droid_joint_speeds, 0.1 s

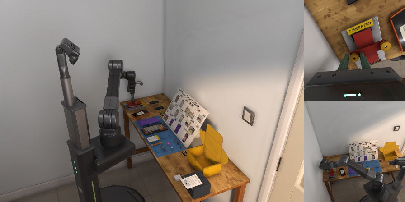R joints -46 68 48 0 64 -98, 579 450 61, 0 -1 -100, -57 -82 0, 34. Torso joints 502. Base. Camera -641 -1240 1195, 57 66 -49, 75 -66 -1

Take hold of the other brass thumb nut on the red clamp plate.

[0.00, 0.00, 0.00, 0.00, 0.00, -1.45, 0.82, 0.000, 0.000, 0.000, 0.00]
